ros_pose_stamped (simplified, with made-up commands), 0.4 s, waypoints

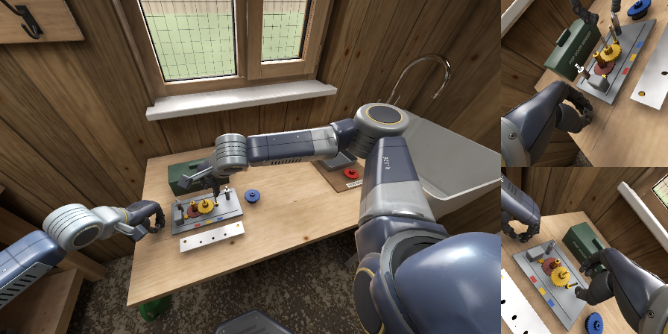R 489 -19 106, 0 0 -100, 92 38 0, 30, tips 15 24 124, 24 69 125, 6 69 125, -10 40 66, -22 40 59. L 465 171 21, 0 -1 -100, -85 52 -1, 4, tips 14 -36 124, 24 -55 126, 6 -55 125, -10 -43 56, -22 -41 51. Base. Head -18 43. Camera 112 -25 544, 69 -23 -69, -31 -95 0
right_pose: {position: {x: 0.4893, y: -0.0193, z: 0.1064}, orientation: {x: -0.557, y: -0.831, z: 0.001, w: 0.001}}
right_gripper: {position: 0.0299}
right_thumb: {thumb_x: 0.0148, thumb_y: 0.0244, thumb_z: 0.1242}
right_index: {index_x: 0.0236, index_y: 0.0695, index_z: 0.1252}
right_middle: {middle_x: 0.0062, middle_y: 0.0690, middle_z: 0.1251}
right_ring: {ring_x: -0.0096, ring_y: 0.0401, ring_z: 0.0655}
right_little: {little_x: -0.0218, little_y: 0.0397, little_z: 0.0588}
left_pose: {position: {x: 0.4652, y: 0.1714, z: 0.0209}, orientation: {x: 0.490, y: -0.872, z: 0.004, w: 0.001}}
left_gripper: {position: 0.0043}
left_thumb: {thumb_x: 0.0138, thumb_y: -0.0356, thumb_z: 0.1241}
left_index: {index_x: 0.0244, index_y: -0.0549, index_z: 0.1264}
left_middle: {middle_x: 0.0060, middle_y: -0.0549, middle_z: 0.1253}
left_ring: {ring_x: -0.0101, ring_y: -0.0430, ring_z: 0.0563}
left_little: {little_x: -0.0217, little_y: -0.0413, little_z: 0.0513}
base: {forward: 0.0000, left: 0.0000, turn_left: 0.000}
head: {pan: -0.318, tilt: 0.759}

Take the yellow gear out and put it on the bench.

right_pose: {position: {x: 0.4895, y: 0.0115, z: 0.0947}, orientation: {x: -0.571, y: -0.821, z: 0.000, w: -0.003}}
right_gripper: {position: 0.0302}
right_thumb: {thumb_x: 0.0146, thumb_y: 0.0241, thumb_z: 0.1240}
right_index: {index_x: 0.0237, index_y: 0.0694, index_z: 0.1252}
right_ring: {ring_x: -0.0096, ring_y: 0.0402, ring_z: 0.0654}
right_little: {little_x: -0.0208, little_y: 0.0387, little_z: 0.0598}
left_pose: {position: {x: 0.4649, y: 0.1714, z: 0.0188}, orientation: {x: 0.490, y: -0.872, z: 0.003, w: 0.001}}
left_gripper: {position: 0.0006}
left_thumb: {thumb_x: 0.0153, thumb_y: -0.0446, thumb_z: 0.1216}
left_index: {index_x: 0.0231, index_y: -0.0483, index_z: 0.1234}
left_middle: {middle_x: 0.0057, middle_y: -0.0511, middle_z: 0.1233}
left_ring: {ring_x: -0.0102, ring_y: -0.0432, ring_z: 0.0561}
left_little: {little_x: -0.0213, little_y: -0.0413, little_z: 0.0513}
